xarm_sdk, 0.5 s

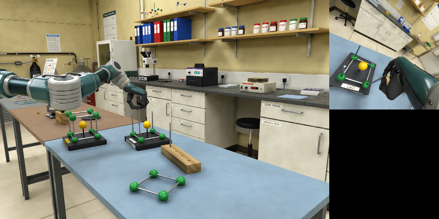R 645 -236 184, 7 -2 -100, 96 -28 7, 0, tips 18 37 105, 19 54 107, 7 45 63, -10 42 56, -22 42 51. Base. Camera 102 -1274 421, 54 82 -20, 83 -55 -2
arm.set_servo_cartesian([644.9, -236.2, 183.8, 175.9, -0.2, 73.4])
arm.set_gripper_position(0)
arm.move_thumb(18.0, 37.1, 105.2)
arm.move_index(19.4, 53.8, 107.0)
arm.move_middle(6.6, 45.1, 62.9)
arm.move_ring(-10.4, 42.1, 56.0)
arm.move_little(-21.9, 41.6, 51.4)
base.move(0.0, 0.0, 0.0)

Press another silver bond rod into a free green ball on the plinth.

arm.set_servo_cartesian([646.0, -235.1, 180.1, 176.0, -0.2, 73.5])
arm.move_thumb(18.5, 41.4, 103.3)
arm.move_index(20.0, 49.7, 104.9)
arm.move_middle(6.6, 44.4, 62.5)
arm.move_ring(-10.6, 42.4, 55.6)
arm.move_little(-21.2, 40.8, 52.1)
base.move(0.1, 0.0, 0.0)
